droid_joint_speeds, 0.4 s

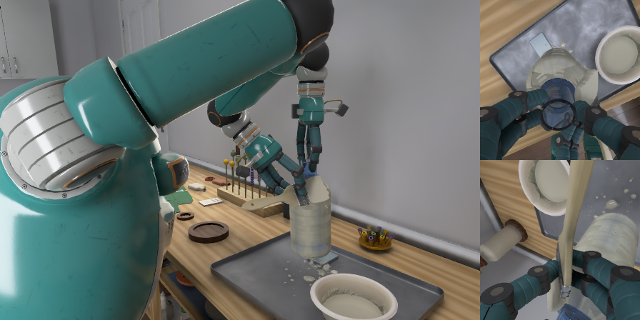R joints 130 28 -97 118 77 -91 -4, 426 0 229, 62 -25 -74, -32 79 -53, 1, tips 0 -7 145, 12 12 147, -12 11 146. L joints 114 45 -74 91 -75 94 -27, 470 44 280, 0 0 -100, -16 -99 0, 25, tips 0 21 145, 12 -20 146, -12 -22 146. Torso joints 459. Base. Camera 160 -648 447, 21 96 -21, 98 -22 -3

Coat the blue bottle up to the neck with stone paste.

[0.02, -0.16, 0.05, -0.22, 0.21, -0.15, 0.17, 1.00, 0.000, 0.000, 0.000, 0.000, 0.000, 0.000, 0.000, 0.000, 0.000, 0.15, 0.03, -0.19, 0.00, 0.11, -0.11, 1.98, 0.92, 0.000, 0.000, 0.000, 0.000, 0.000, 0.000, 0.000, 0.000, 0.000, -0.003, 0.000, 0.000, 0.000]
